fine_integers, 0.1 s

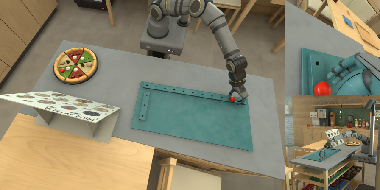R 464 491 40, 0 0 -100, 65 76 0, 32, tips 13 17 105, 18 61 105, 3 61 105. Base. Camera 880 102 763, -40 -11 -91, -24 97 -1
46380,49106,3951,10805,29477,-11,3183,1294,1686,10475,1787,6142,10517,323,6116,10515,0,0,0

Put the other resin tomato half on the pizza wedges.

46401,49094,3095,10803,29475,12,2331,1294,2182,10475,1787,5691,10518,323,5614,10515,0,3,0
